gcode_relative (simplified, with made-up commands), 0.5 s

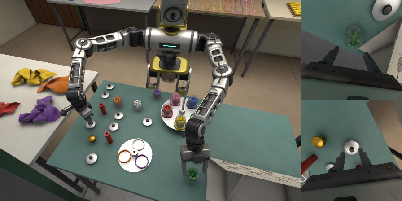R 513 -396 55, 0 0 -100, -53 -85 0, 42. L 708 182 97, 48 14 -87, -28 96 0, 77. Base. Camera 967 53 832, -64 -13 -76, -18 98 -2

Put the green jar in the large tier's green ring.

T1 G91 G1 X-0.2 Y-1.1 Z-2.5
T2 G91 G1 X0.0 Y0.0 Z-7.0
